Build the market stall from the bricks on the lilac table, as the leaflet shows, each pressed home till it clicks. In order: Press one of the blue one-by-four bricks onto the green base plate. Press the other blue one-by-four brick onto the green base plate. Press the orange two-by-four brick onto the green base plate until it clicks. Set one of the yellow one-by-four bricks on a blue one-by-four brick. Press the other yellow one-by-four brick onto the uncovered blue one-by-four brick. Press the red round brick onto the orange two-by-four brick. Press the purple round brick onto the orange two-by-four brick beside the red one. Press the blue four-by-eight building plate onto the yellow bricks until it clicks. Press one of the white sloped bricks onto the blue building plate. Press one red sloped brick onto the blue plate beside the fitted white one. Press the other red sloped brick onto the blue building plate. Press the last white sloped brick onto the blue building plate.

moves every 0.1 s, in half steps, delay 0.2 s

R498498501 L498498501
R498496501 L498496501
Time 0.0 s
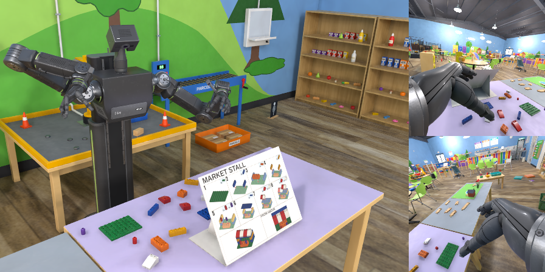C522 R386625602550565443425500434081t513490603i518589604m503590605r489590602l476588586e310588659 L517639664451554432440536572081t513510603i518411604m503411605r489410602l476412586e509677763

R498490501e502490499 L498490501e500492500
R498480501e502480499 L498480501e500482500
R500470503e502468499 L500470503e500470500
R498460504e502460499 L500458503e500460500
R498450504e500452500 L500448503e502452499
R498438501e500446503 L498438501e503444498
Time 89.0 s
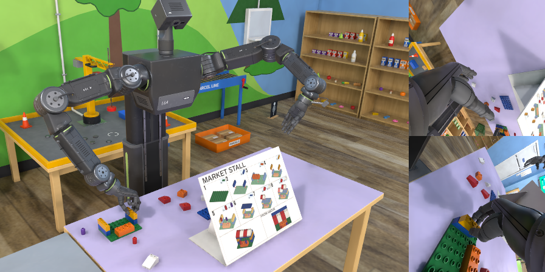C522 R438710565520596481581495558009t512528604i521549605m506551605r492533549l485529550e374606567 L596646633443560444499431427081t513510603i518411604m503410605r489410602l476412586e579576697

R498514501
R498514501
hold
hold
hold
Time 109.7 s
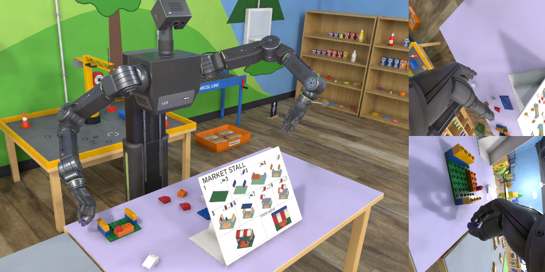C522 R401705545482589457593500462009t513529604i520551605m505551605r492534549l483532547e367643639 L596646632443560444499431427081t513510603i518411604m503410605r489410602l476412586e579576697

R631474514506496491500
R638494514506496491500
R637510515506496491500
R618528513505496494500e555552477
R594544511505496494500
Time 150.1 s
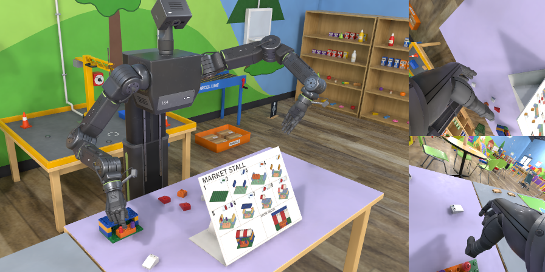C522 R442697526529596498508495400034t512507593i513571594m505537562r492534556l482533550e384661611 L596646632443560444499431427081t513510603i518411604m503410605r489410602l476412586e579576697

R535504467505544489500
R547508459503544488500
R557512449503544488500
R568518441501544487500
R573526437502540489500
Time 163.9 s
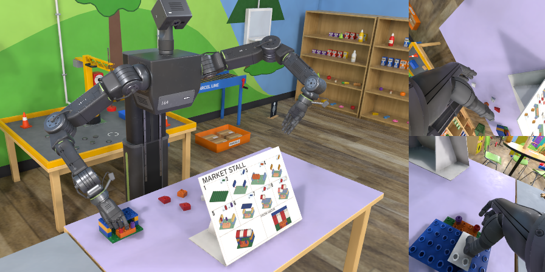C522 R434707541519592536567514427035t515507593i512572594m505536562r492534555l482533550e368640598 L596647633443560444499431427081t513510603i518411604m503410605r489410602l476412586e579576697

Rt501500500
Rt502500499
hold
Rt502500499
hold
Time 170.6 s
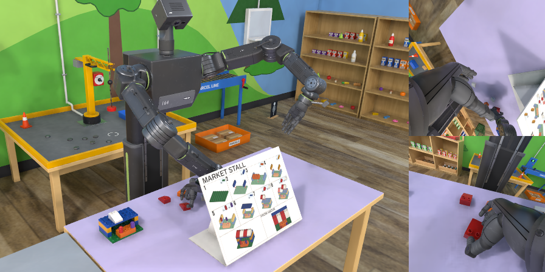C522 R487718592463591479457504590034t513507593i512572594m505536562r492534555l482533550e466627562 L596646633443560444499431427081t513510603i518411604m503410605r489410602l476412586e578576697

R499516498
hold
hold
R498508497498500501500m500500503
hold
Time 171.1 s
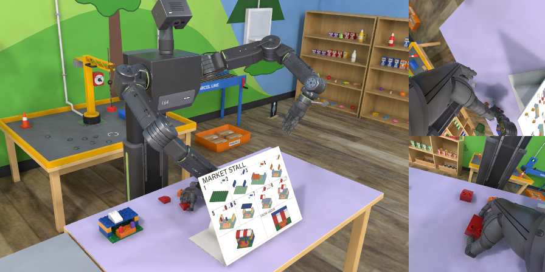C522 R487721592463591479457503590034t513507593i513571593m505536560r492534555l482533550e467630564 L596646633443560444499431428081t513510603i518411604m503410605r489410602l476412586e578576697

Ri499501501
hold
Rt500506498i500495499
Ri500495498m500500502
hold
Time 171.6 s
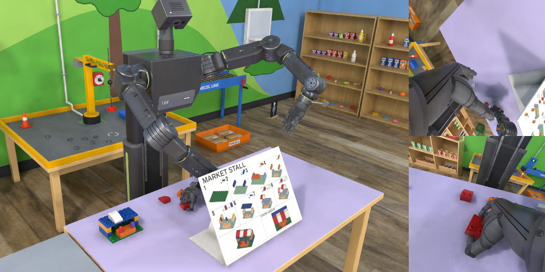C522 R487721592463590479457503590034t513507593i513571593m505536560r492534555l482533550e467630564 L596646633443560444499431427081t513510603i518411604m503410605r489410602l476412586e579576697

Rt499498500i500497499
Rt500505498i500497499
Rt500509498i501494499m500499500r500500498l500500498
Rt500513497i501491498m500500498
Rt500511498m500500498r500500497l501500498
Rm500500498l501500498
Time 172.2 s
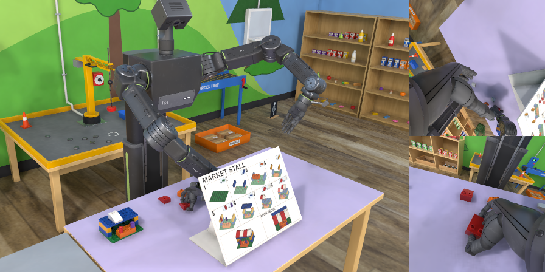C522 R487722592463591479457504590029t513511591i513566591m506537559r492534555l482533550e467630564 L596646633443560444499431427081t513510603i518411604m503410605r489410602l476412586e578576697

Rm500500498r500500498
Rm500500498r499500498l500500498
Rm500500498r499500498l500500498
hold
Rm500500498r500500498l500500498
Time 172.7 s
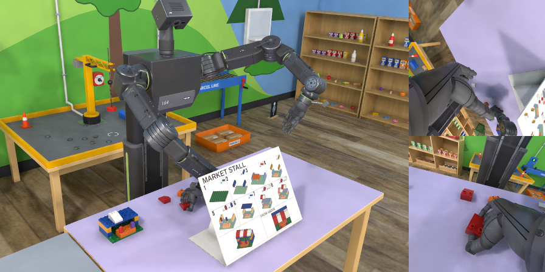C522 R487722591463590479457503590028t513512591i513567591m506538555r492534552l483533547e467631564 L596646633443560444499431427081t513510603i518411604m503410605r489410602l476412586e578576697

Rl501499502
Ri501494499
Rr500501499
hold
Rl501499501
Rt500509499
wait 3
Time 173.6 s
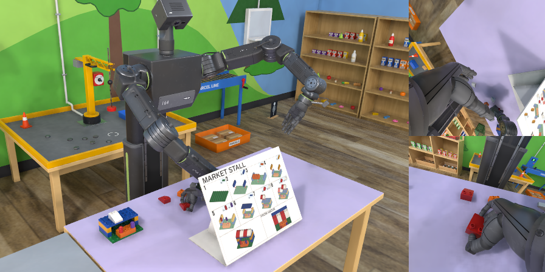C522 R487722591463590479457503590028t513512591i513567591m506538553r492535549l483531548e467631564 L596646633443560444499431427081t513510603i518411604m503410605r489410602l476412586e578576697

hold
R496474501500502500500
R497450500500508500500
R499438498500522500500l500499502e481456467
R499444498500536500500
R499458498500544500500
R499470498500548500500l501499501
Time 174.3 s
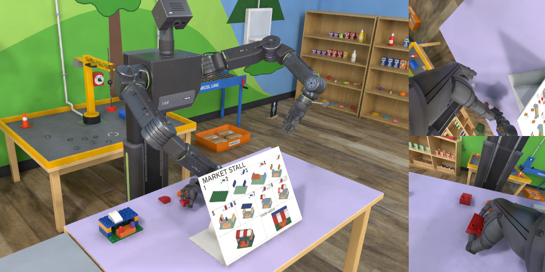C522 R487716591462590480461504592028t513513591i513568591m506538553r492535549l483531548e465627561 L596646633442560444499431427081t513510603i518411604m503410605r489410602l476412586e578576697

R498480497500550500500
R498484497500550500500l501499501
R498486497502550499500e455492478
R498488497502550499500e456492480
R498488497502552499500e453488480
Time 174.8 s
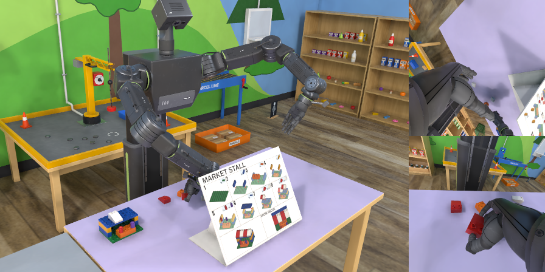C522 R487710591458590493493504600028t513513591i513568591m506538553r492535549l483529550e456623555 L596646633442560444499431427081t513510603i518411604m503410605r489410602l476412586e578576697

R498488497500552500500e450492482
R496488498500552500500e448492483
R496488498500550500500
R496488498500550500500
R498488497500550500500
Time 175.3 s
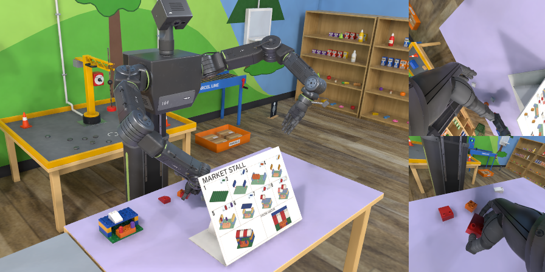C522 R487707591459590510533504594028t513513591i513568591m506538553r492535549l483529550e444620550 L596646632442560444499431427081t513510603i518411604m503410605r489410602l476412586e578576697

R498486497502550499500
R495488496502550499500
R495488496500550500500e450486492
R496488498500550500500e455484493
R497488500500546500500e461482494
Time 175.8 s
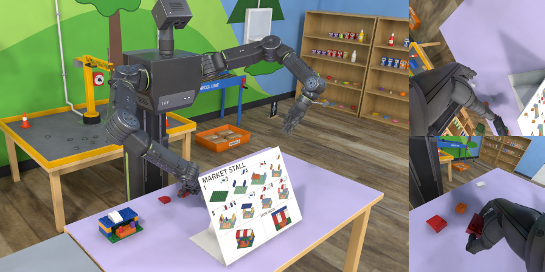C522 R487705591464591523561504579028t513513591i513568591m506538553r492535549l483529550e435618548 L596646632442560444499431427081t513510603i518411604m503410605r489410602l476412586e578576697

R497490500502538499500
R496494501502524499500
hold
R498498501500504500500
hold
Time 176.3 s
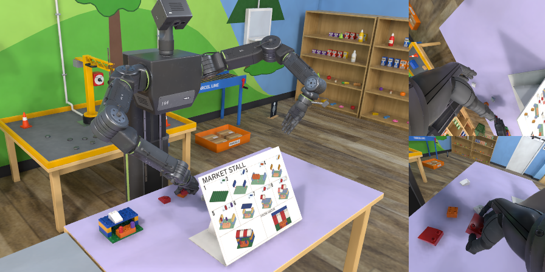C522 R487703591473591532581504558028t513513591i513568591m506538553r492535549l483529550e427615547 L596646632443560444499431427081t513510603i518411604m503410605r489410602l476412586e578576697

hold
hold
R498496501 L497496502
R498486501e503488500 L498486501e501488494
R498472501e503474500 L498472501e501474494
R498456501e500458500 L498456501e501458494
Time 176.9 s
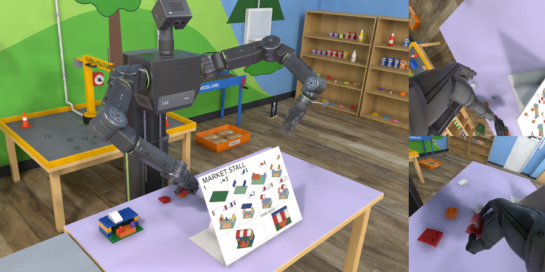C522 R487703591473590533582504556028t513513591i513568591m506538553r492535549l483529550e427615547 L596646632443560444499431427081t513510603i518411604m503410605r489410602l476412586e578576697

R498442501e500446500 L497442502e500448497
R497432500e497438500 L496430501e499442498
R497434500e499440498 L496432501e500442497
R497440502e500444500 L497440500e501444494
R497442502e500444500 L498442501e501444494
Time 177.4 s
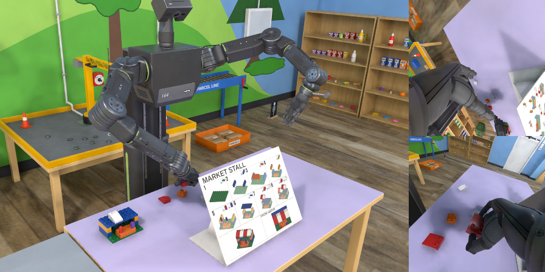C522 R487691591473591533582504556028t513513591i513568591m506538553r492535549l483529550e426604547 L596634632443560444499431427081t513510603i518411604m503410605r489410602l476412586e578565698

R498442501e503444500 L498442501e501444494
R498442501e502444499 L498440501e499444496
R498446501e503448500 L497446502e501450494
R498448501e501450502 L497446502e501450494
R498446501e501450502 L497446502e502448496
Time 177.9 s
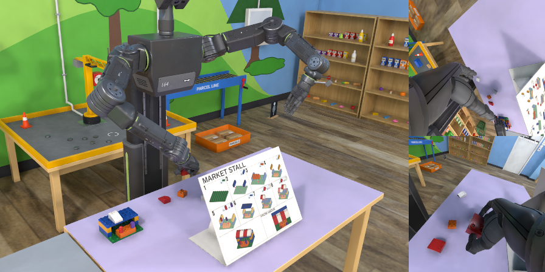C522 R487681591473590533582504556028t513513591i513568591m506538553r492535549l483529550e426594547 L596624632443560444499431427081t513510603i518411604m503410605r489410602l476412586e578555698

R498444501e503446500 L498444501e501446494
R498448501e503448500 L498448501e501448494
R498460501e506456501 L497460500e501454492
R498476501 L496474501e503470493
hold
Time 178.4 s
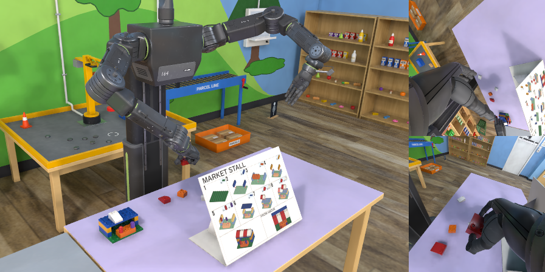C522 R487670591473590533582504556028t513513591i513568591m506538553r492535549l483529550e426583547 L596613632443560444499431427081t513510603i518411604m503410605r489410602l476412586e578544698

hold
hold
hold
R475506486500514500500
R452514468500526500500
R432522453500540500500
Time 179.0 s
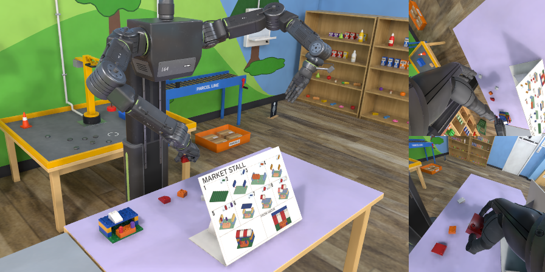C522 R487668591473590533582504556028t513513591i513568591m506538553r492535549l483529550e427580547 L596611632443560444499431427081t513510603i518411604m503410605r489410602l476412586e579540698

R421526446499546498500 L496498501
R416528442499548498500
R413530442500550500500
R413530442500550500500e409500531
R416530442498550501500e416500534
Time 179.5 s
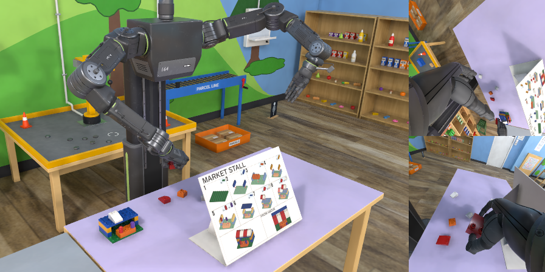C522 R475672583483591539594503534028t513513591i513568591m506538553r492535549l483529550e409581550 L595611632443560444499431427081t513510603i518411604m503410605r489410602l476412586e579540698

R416530442498550501500e423500536
R415532443498550501500
R415530443500550500500
R415530443500550500500
R420528447500546500500e447506539
